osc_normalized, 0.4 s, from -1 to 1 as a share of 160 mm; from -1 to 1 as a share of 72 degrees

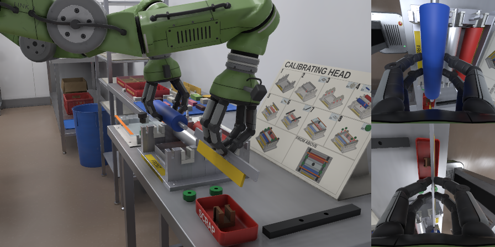R 428 -307 139, -21 1 -98, -98 1 21, 0, tips 18 -7 146, 18 7 145, -18 7 146, -18 -7 146. L 425 4 135, 12 1 -99, 99 -1 12, 36, tips 19 26 146, 18 -26 146, -18 -26 146, -18 26 145. Base. Camera 98 -925 381, 36 89 -27, 93 -38 0

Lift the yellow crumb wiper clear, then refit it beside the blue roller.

[0.008, -0.046, -0.002, 0.000, 0.000, 0.000, 1.00, 0.000, 0.000, 0.000, 0.000, 0.000, 0.000, 0.000, 0.000, 0.000, 0.000, 0.000, 0.000, -0.005, -0.117, -0.268, -0.001, -0.029, 0.001, 0.66, 0.000, 0.000, 0.000, 0.000, 0.000, 0.000, 0.000, 0.000, 0.000, 0.000, 0.000, 0.000, 0.000, 0.000, 0.000]
